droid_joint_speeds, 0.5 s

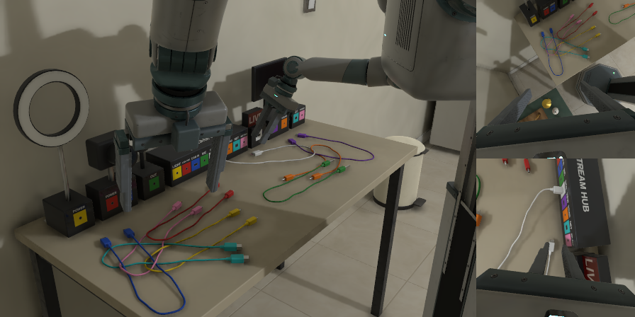R joints -30 37 37 94 62 -65 -69, 337 -664 825, 45 6 -89, 58 -78 24, 33. L joints -62 136 38 128 79 -34 19, 506 187 1072, 15 -31 -94, -89 -45 0, 128. Torso joints 875. Base. Camera 397 848 1425, 1 -91 -41, -100 -1 0

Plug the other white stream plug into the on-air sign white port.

[0.07, -0.04, -0.10, -0.15, -0.03, 0.11, -0.12, 0.74, 0.00, 0.00, 0.00, 0.00, 0.00, 0.00, 0.00, 0.00, 0.000, 0.000, 0.000, 0.000]
